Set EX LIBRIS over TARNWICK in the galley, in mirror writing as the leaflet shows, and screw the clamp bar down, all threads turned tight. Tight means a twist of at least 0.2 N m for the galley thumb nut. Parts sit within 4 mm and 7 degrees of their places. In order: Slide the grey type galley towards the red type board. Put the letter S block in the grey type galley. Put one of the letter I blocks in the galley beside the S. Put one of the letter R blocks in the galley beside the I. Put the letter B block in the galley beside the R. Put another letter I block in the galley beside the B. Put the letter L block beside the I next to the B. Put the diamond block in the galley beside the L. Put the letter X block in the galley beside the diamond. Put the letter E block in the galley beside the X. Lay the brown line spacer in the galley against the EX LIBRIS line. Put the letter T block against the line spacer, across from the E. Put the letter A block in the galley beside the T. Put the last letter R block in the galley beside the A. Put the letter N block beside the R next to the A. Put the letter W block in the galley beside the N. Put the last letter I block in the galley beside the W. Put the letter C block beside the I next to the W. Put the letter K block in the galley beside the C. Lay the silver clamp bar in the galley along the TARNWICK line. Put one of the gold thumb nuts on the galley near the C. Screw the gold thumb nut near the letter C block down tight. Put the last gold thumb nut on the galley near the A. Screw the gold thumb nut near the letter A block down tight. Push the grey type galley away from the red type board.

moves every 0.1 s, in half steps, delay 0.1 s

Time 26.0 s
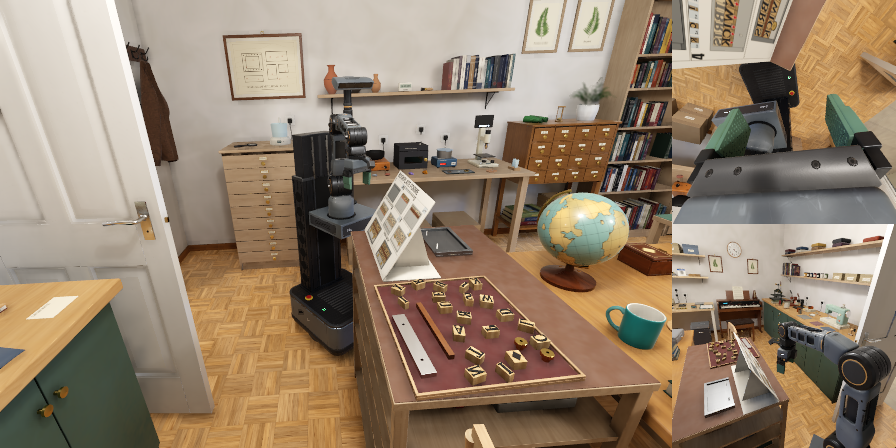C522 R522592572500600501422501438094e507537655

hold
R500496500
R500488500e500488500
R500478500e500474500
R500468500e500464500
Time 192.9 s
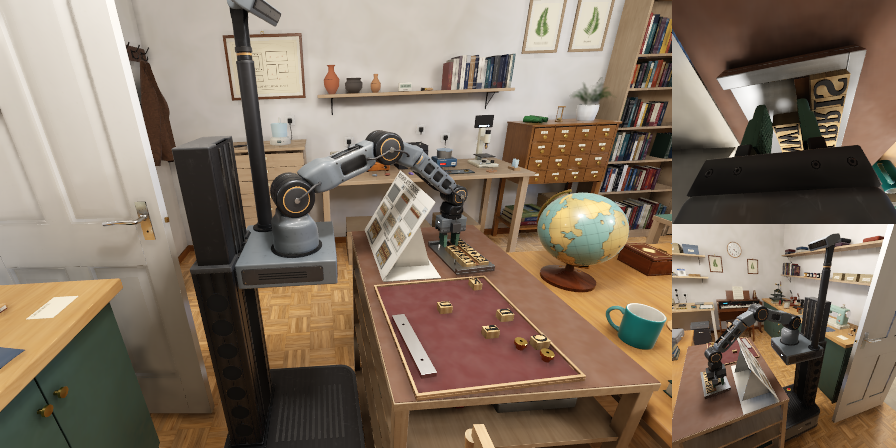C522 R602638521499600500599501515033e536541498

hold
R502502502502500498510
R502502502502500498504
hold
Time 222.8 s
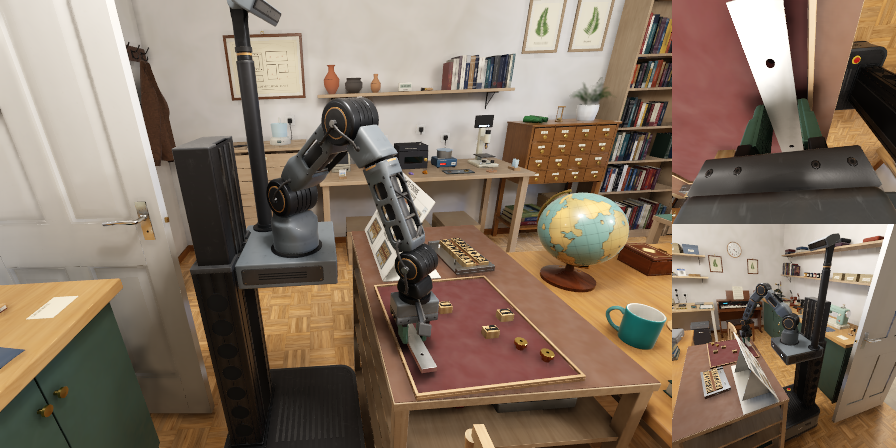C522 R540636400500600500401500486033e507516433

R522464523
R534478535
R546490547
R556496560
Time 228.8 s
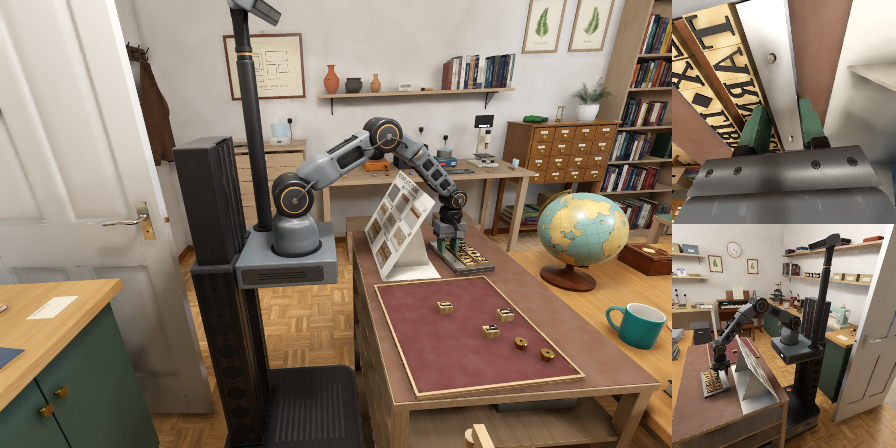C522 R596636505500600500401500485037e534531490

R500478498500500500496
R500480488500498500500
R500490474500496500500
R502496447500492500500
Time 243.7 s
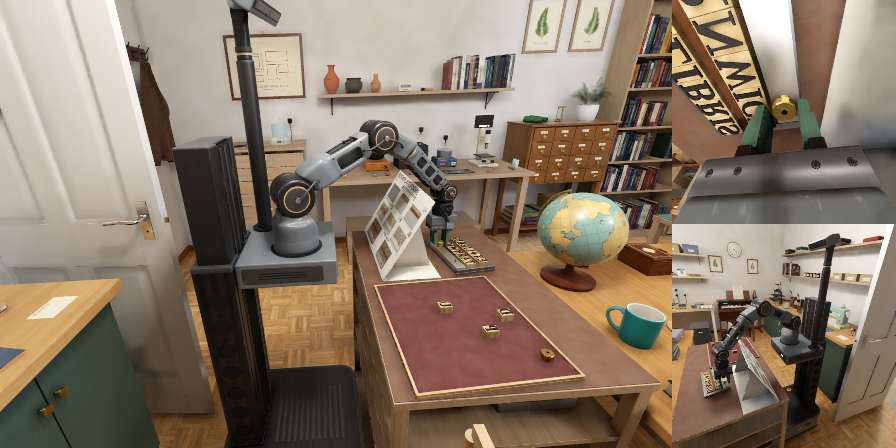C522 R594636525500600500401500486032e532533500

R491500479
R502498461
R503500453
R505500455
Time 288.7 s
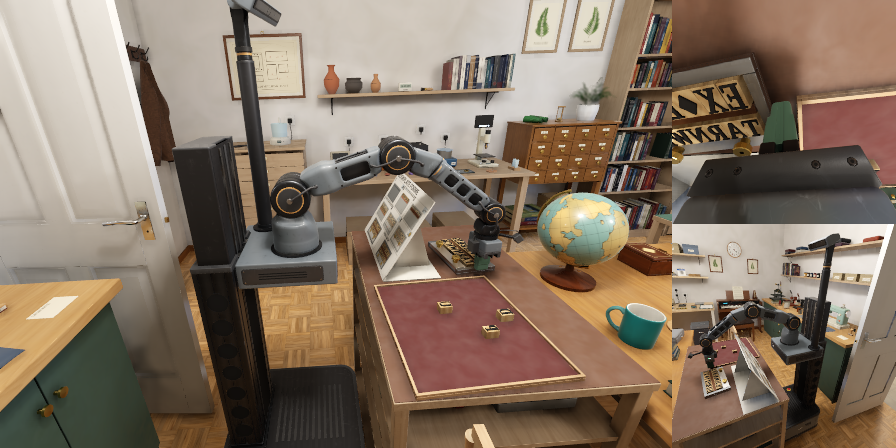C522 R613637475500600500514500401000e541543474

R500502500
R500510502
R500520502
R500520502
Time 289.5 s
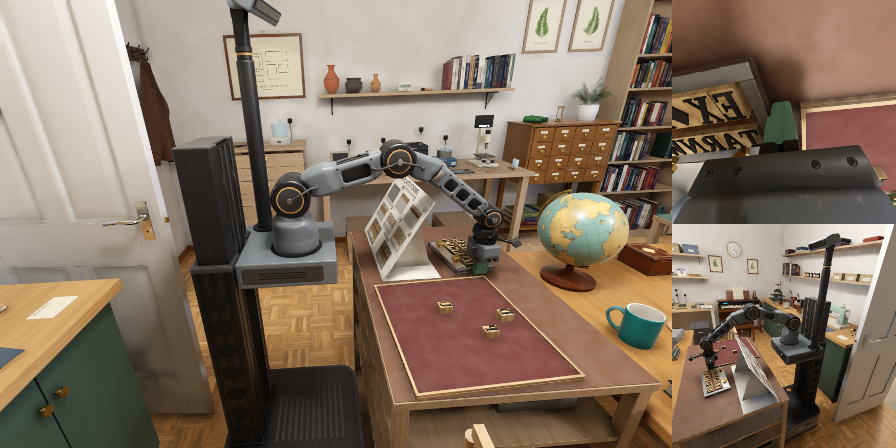C522 R613642476500600500514500401000e542545475

R499500508
R498498511
R496500515
R494500523500502500500
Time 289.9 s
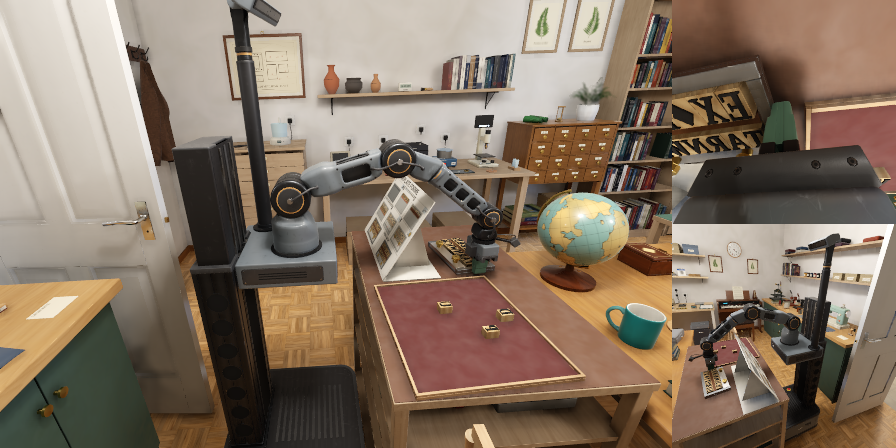C522 R613642477500600500514500401000e542545475

R491500534
R489500546502502502500
R489500557502504502500
R489500567
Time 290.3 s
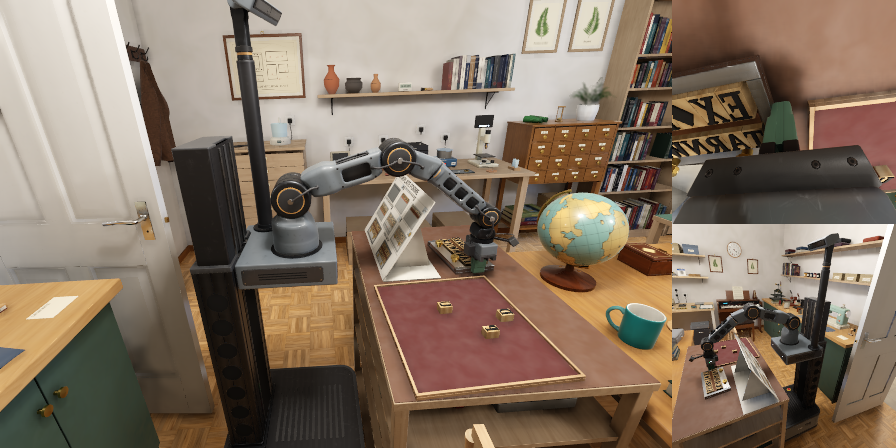C522 R612642478500600499513499401000e541544477

R488500571504504501500
R488500575504506501500
R488498575504506499500
R490498575
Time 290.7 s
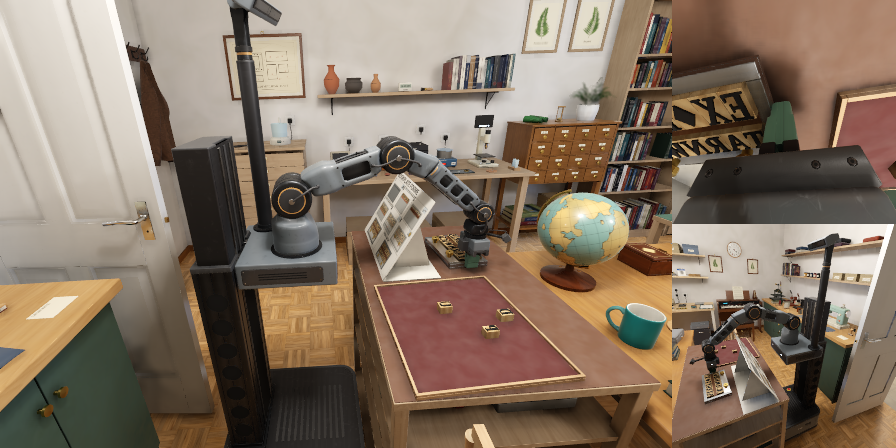C522 R610642487499600498511498401000e541544482

R490498575504504499500
R491498570504506499500
R492496564
R495494556504504499500
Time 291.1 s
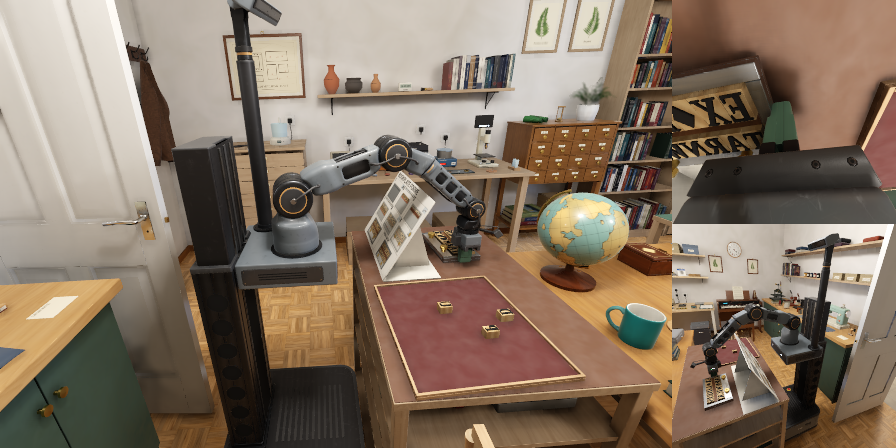C522 R608642499500600498508498400000e540543488

R495494554504504499500
R496494547
R497494541502504500500
R498494537
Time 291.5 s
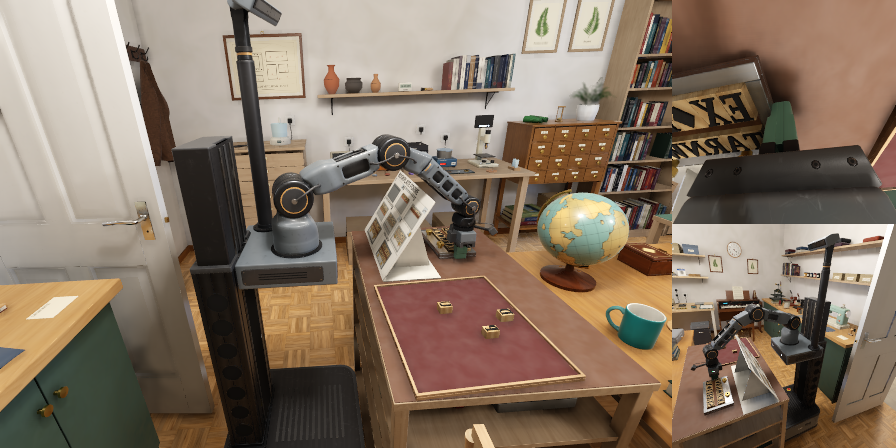C522 R607642504500600499506499400000e539543490

R502494522
R503494506
R503494495
R502494489
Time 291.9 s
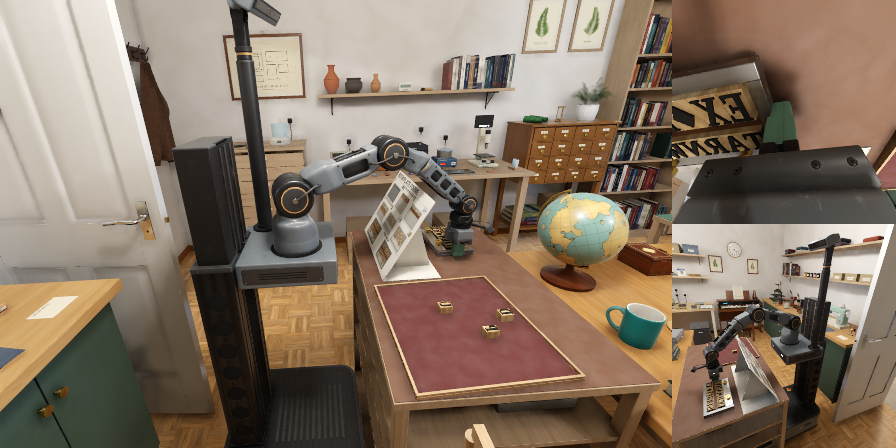C522 R606642508500600499505499400000e539544492

R501498482
R502500486
hold
hold
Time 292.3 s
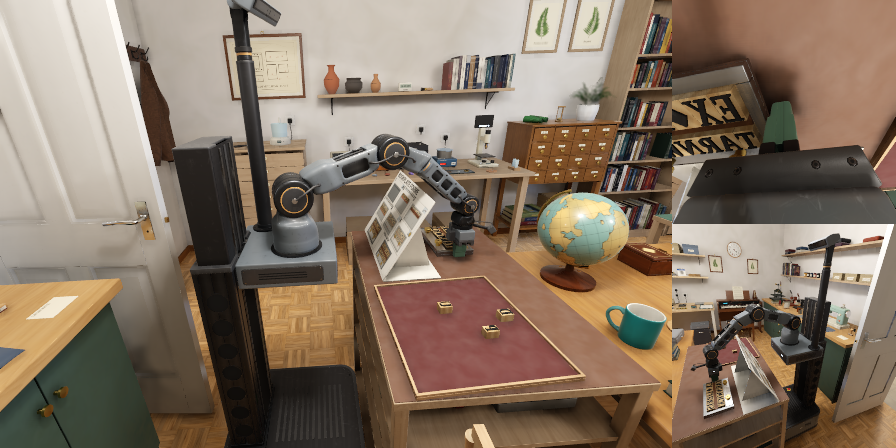C522 R607642505500600500505500400000e539543490

hold
R500488500
R500474500500500500540
R500450500500498500540
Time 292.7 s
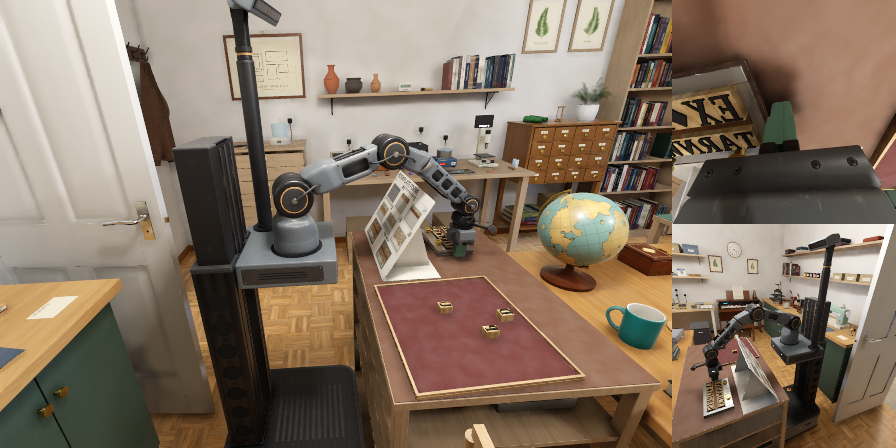C522 R607641505500600500505500400000e539542490

R504430497500492500540
R514416486500478500540
R524412472500464502540
R532410462500452502540
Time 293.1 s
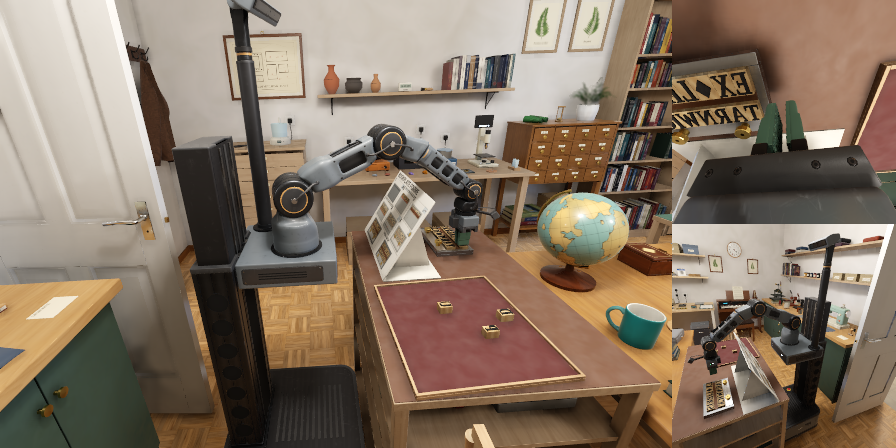C522 R608626504500600500514500401014e536535488

R536410458500446500540
R529416465498454500540
R519424479498470500540
R509446491500486500540
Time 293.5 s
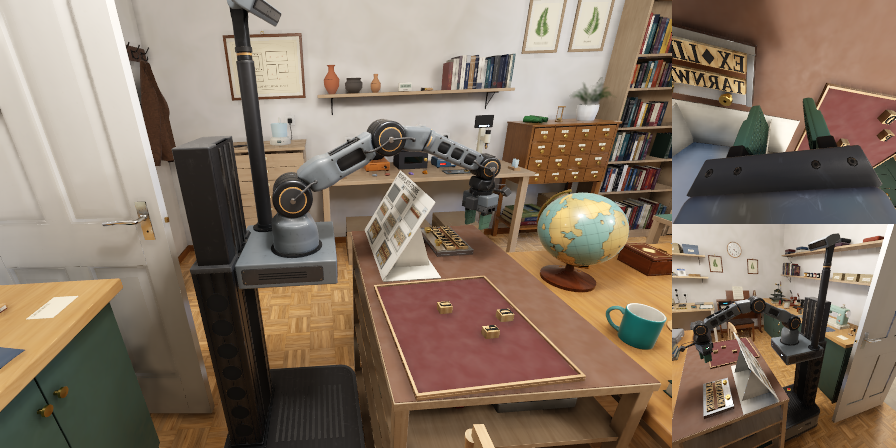C522 R616605495500600500551500414054e535531483

R503468495500496500535
R502486498
R500496500500500500500
hold
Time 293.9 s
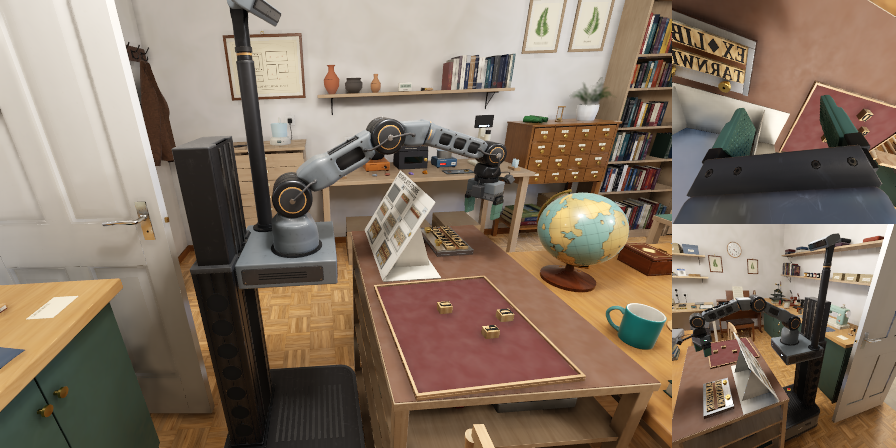C522 R617598494500600500554500416090e535530483

hold
hold
hold
hold
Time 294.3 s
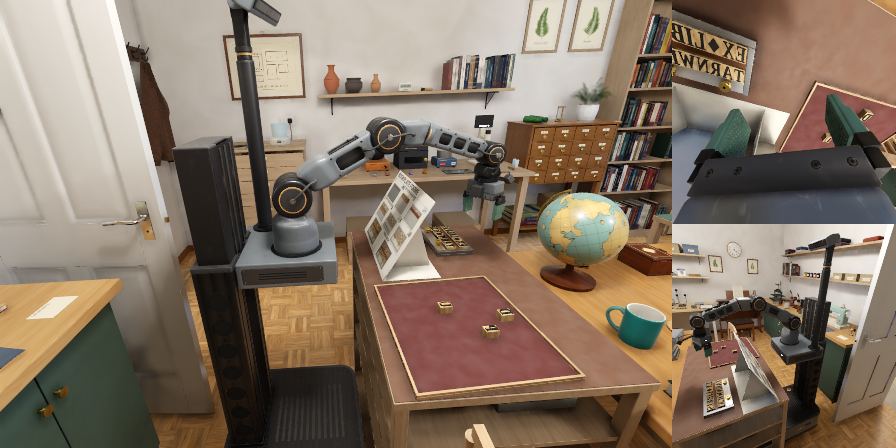C522 R617598494500600500554500416094e534530483

hold
hold
hold
hold
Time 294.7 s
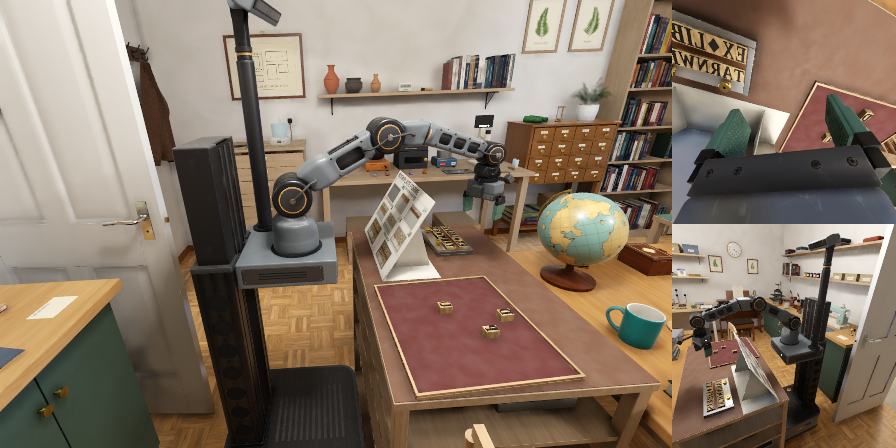C522 R617598494500600500554500416094e534530483

done
